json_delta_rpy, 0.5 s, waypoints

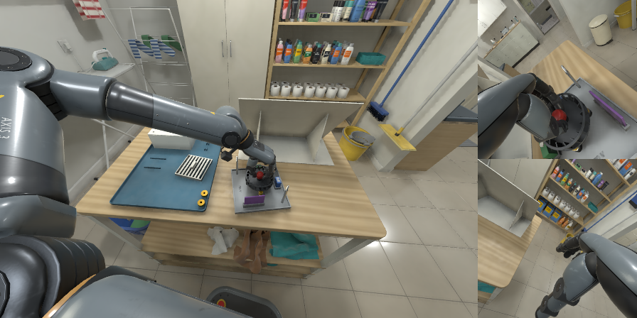R 380 -419 372, 1 0 -100, 100 0 1, 96, tips 17 -13 122, 29 106 123, 6 107 125, -18 107 121. L 482 37 86, 1 0 -100, -20 98 0, 17, tips 17 -28 123, 25 -62 124, 6 -62 124, -14 -43 56. Base. Head 15 45. Camera 128 20 511, 68 18 -71, 25 -97 0

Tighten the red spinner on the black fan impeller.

{"right": {"position": {"x": 0.6, "y": 0.1, "z": -0.1}, "thumb": {"thumb_x": -0.1, "thumb_y": 0.1, "thumb_z": 0.0}, "index": {"index_x": 0.0, "index_y": -0.1, "index_z": 0.0}, "middle": {"middle_x": 0.0, "middle_y": -0.1, "middle_z": 0.0}, "ring": {"ring_x": 0.0, "ring_y": -0.1, "ring_z": 0.0}}, "left": {"position": {"x": 0.1, "y": -0.9, "z": 1.2}, "rotation": {"roll": -0.4, "pitch": 0.5, "yaw": -6.6}, "grip": 0.23, "thumb": {"thumb_x": -0.5, "thumb_y": 3.7, "thumb_z": 0.4}, "index": {"index_x": 0.1, "index_y": -2.7, "index_z": 0.2}, "middle": {"middle_x": 0.0, "middle_y": -2.6, "middle_z": 0.5}, "ring": {"ring_x": 0.1, "ring_y": -0.1, "ring_z": 0.0}}, "base": {"forward": 0.1, "left": 0.0, "turn_left": 0.0}}
